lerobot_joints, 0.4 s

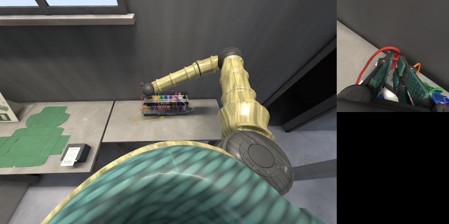R joints 88 49 66 114 35 64 -86, 783 -223 149, 62 -9 -78, -15 -99 0, 13. Torso joints 818. Base. Head -30 54. Camera 113 -38 836, 50 -29 -81, -51 -86 0
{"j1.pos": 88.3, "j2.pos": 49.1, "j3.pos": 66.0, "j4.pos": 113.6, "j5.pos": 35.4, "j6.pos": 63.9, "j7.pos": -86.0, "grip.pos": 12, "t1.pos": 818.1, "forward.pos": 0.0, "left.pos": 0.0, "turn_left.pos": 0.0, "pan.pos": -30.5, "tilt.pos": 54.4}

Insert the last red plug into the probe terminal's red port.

{"j1.pos": 87.9, "j2.pos": 48.9, "j3.pos": 65.8, "j4.pos": 113.3, "j5.pos": 35.0, "j6.pos": 63.6, "j7.pos": -85.7, "grip.pos": 0, "t1.pos": 818.0, "forward.pos": 0.1, "left.pos": 0.0, "turn_left.pos": 0.0, "pan.pos": -30.3, "tilt.pos": 54.3}
